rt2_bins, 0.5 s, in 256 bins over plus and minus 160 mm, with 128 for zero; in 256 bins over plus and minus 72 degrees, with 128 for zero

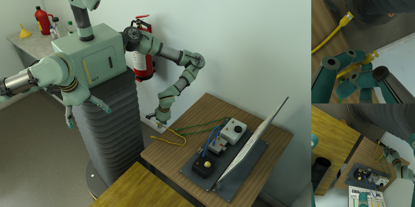R 339 -186 1278, -15 22 -96, -20 95 25, 142, tips 0 -82 147, 71 41 147, -71 41 147. L 280 197 856, -19 -4 -98, -93 -29 20, 17, tips 0 -29 102, 10 1 145, -11 1 145. Base. Camera 1003 -361 1890, -58 43 -69, 63 78 -4

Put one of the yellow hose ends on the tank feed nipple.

0 128 128 128 128 128 128 0 128 128 128 128 128 128 128 128 128 169 177 158 148 102 131 216 128 128 128 128 128 128 128 128 128 128 128 128
